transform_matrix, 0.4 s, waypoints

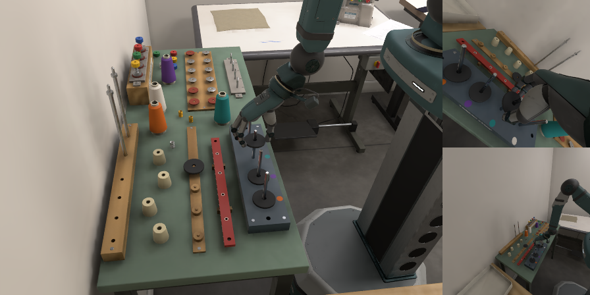R 482 21 930, -3 1 -100, 100 -1 -3, 49, tips 14 16 126, 25 79 125, 3 80 124. Base. Camera 669 683 1513, -11 -74 -67, -99 14 0
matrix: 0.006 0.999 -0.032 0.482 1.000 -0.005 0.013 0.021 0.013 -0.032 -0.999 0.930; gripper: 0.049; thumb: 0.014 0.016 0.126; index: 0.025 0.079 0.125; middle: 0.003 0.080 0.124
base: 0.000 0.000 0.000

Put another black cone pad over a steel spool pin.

matrix: -0.001 1.000 -0.025 0.482 1.000 0.001 0.012 0.021 0.012 -0.025 -1.000 0.880; gripper: 0.034; thumb: 0.014 0.027 0.124; index: 0.024 0.074 0.125; middle: 0.003 0.074 0.123
